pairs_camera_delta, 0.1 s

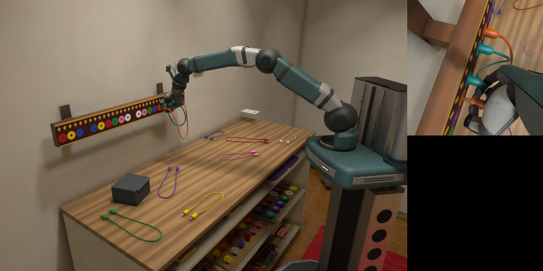R -195 -118 1398, -78 63 5, 44 50 75, 2, tips 16 34 106, 19 58 108, 7 45 64. Base. Camera 1506, 0 -93 -37

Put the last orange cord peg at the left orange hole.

position x=+0 y=-1 z=+1 rotation rx=+0.1 ry=-0.1 rz=-0.2 grip=-2 thumb thumb_x=+4 thumb_y=+24 thumb_z=-17 index index_x=+5 index_y=-26 index_z=-19 middle middle_x=+0 middle_y=+0 middle_z=-1 | base forward=+0 left=+0 turn_left=+0.0
